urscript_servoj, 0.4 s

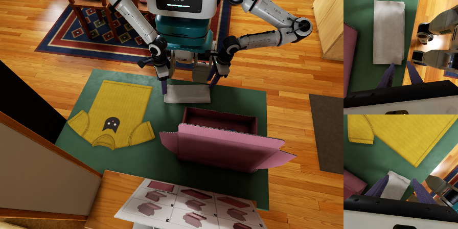R joints 127 1 -138 109 -56 43 135, 374 -46 89, 0 -3 -100, -86 -50 2, 84. L joints 37 70 -62 143 64 -76 -1, 273 196 37, 6 -22 -97, -94 -34 2, 43. Torso joints 327. Base. Camera 968 180 903, -46 -15 -87, -22 97 -5
servoj([2.2153, 0.0136, -2.4110, 1.9063, -0.9727, 0.7468, 2.3619]) # right
rq_move(87) # right
servoj([0.6532, 1.2227, -1.0834, 2.4978, 1.1124, -1.3301, -0.0196]) # left
rq_move(170) # left
set_torso([0.327])
set_base([0.000, 0.000, 0.0000])

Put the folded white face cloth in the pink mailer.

servoj([2.2276, 0.2718, -2.2901, 1.9672, -1.1180, 0.9707, 2.1799]) # right
rq_move(107) # right
servoj([0.7340, 1.1592, -1.0909, 2.4715, 1.1250, -1.4339, 0.2263]) # left
rq_move(164) # left
